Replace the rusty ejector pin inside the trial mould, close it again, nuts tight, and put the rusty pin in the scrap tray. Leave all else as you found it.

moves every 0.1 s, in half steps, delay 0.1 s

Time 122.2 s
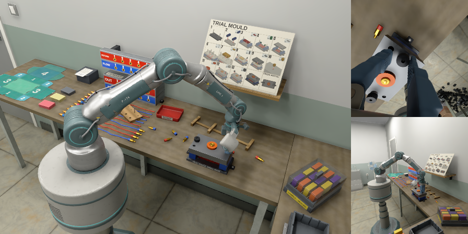C537 R570739496499600491491491401041e497616482

R481496509500618500500
R483496515500620500500
R487498517500620500500
R491498521502618500500
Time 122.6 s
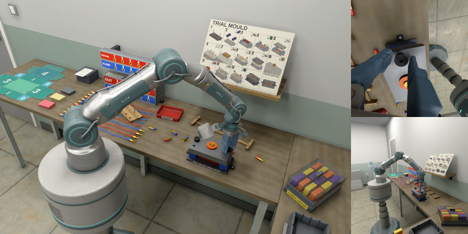C537 R566739497493600495413491451041e497616482

R495496520502618500500
R501496520502618500500
R505498518502618500500
R509498515502618500500
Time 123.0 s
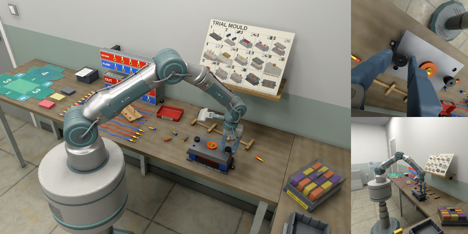C537 R566739502492600502407492536041e497616481

R511496513502618500500
R515496511502618500500
R517496507500618500500
R518496501500618498500
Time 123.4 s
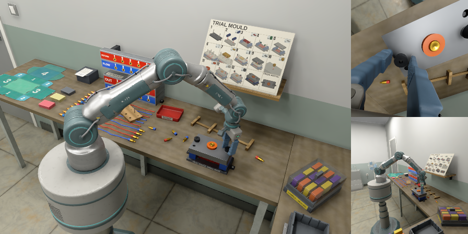C537 R568739504496600508460491591041e497616481

R518496497500618498500
R515496491500618498500
R515498489500618498500
R511498485500618498500
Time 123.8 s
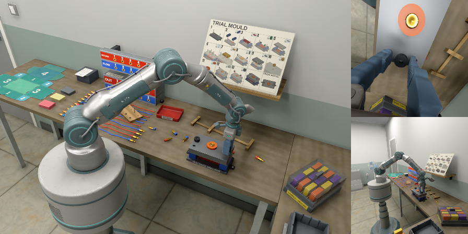C537 R573739504503600508545492589041e497615481

R507496482500618498500
R503496480500618498500
R499496480498618500500
R495496480498618500500
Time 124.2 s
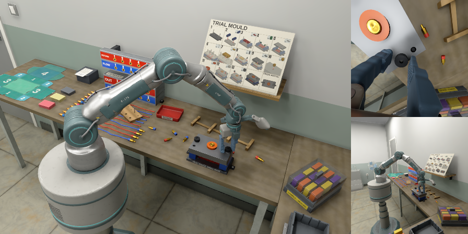C537 R575739501508600503597491521041e497615481

R491496483498614500500
R487498487498588500500
R488498495498556500477
R488498501500526500500
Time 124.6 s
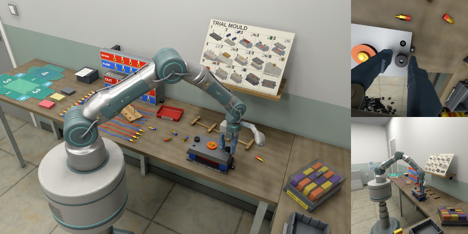C537 R574739497507600495580492441041e497615482

R492496503
hold
R496496500
hold
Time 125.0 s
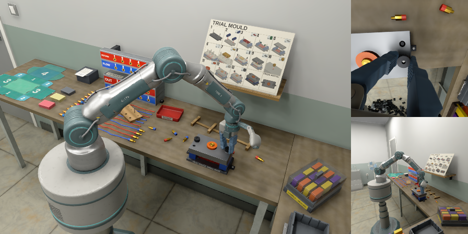C537 R573739497506600494568491428027e497615482

R496496500500500500500
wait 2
R500496506500450500500
R503496512500402500500
R501496514500382500500
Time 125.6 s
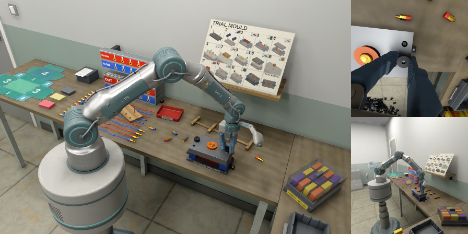C537 R573739498507600495578491438027e496615482

R499496514500382498500
R495496514500382500500
R493496515500380500500
R489496515502380500500
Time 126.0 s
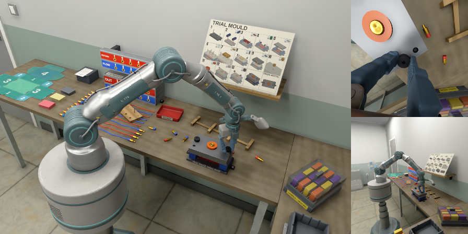C537 R574739501508600502594492532027e496614481

R487496513502382500500
R485496509502382500500
R482496507502382500500
R482496503502382500500
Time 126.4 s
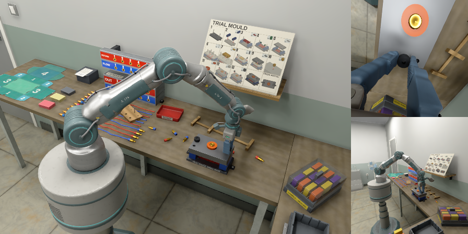C537 R572739503503600508535492593027e497614480

R482496501500382500500
R482496497500380500500
R483496493500380502500
R485496491500382502500
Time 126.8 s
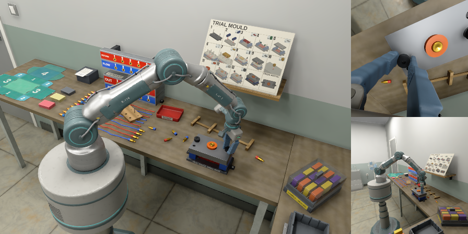C537 R569739503496600507449491586027e497615480

R487494489500382500500
R489494487500382500500
R493494486498382500500
R497494486498380500500
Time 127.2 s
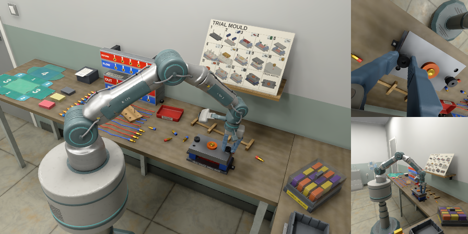C537 R567739500492600502401491515027e498616481

R499494486498380500500
R503494488498382500500
R505494490498382500500
R507496491498380498500
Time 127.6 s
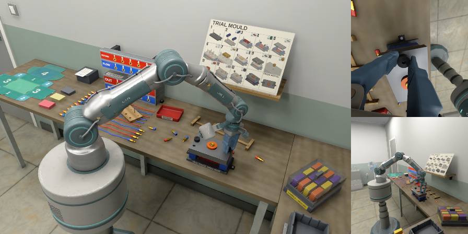C537 R568739497493600495426491433027e498617482

R510496493498386498500
R506496498498412498500
R504496498498444498514
R500496496498474498500
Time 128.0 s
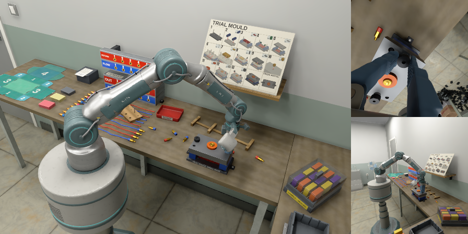C537 R570739496499600492490492401027e497616482

R496496494498500498500
R488496495500548498500
R482496497500594500500
R480496503500616500500
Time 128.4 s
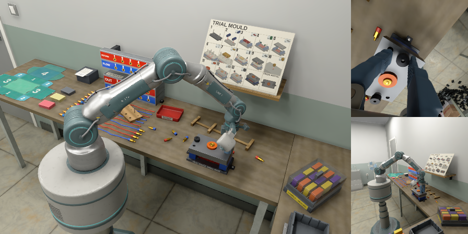C537 R569739496499600492483491402041e497615482

R483498509500620500500
R483498515500618500500
R487498517500618502500
R491496521502618502500
